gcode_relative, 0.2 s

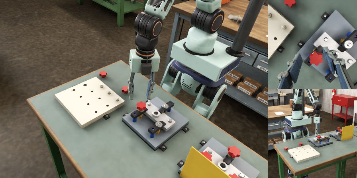R 440 21 997, 0 0 -100, -83 56 0, 56. Base. Camera 907 434 1543, -55 -53 -65, -73 68 7

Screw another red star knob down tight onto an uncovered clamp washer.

G91 G1 X-9.1 Y-21.3 Z-5.0 A0.1 B0.1 C20.5 S56.3
